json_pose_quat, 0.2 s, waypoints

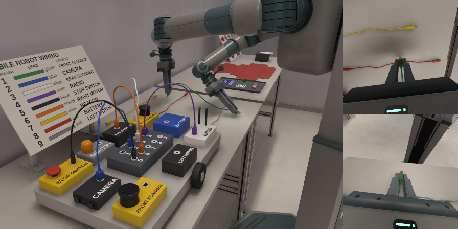R 374 0 35, -68 -26 -69, -35 94 -1, 16. L 733 123 70, -7 -4 -100, 44 -90 0, 16. Base. Camera -403 1046 542, 71 -59 -39, -64 -77 0
{"right": {"position": [0.374, 0.000, 0.035], "rotation": [0.389, 0.161, -0.904, 0.072], "gripper": 0.016}, "left": {"position": [0.733, 0.123, 0.070], "rotation": [0.010, 0.973, 0.228, -0.037], "gripper": 0.016}, "base": [0.000, 0.000, 0.000]}

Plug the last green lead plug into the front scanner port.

{"right": {"position": [0.387, 0.028, 0.121], "rotation": [0.235, 0.177, -0.955, 0.043], "gripper": 0.000}, "left": {"position": [0.710, 0.123, 0.135], "rotation": [0.022, 0.970, 0.224, -0.089], "gripper": 0.000}}
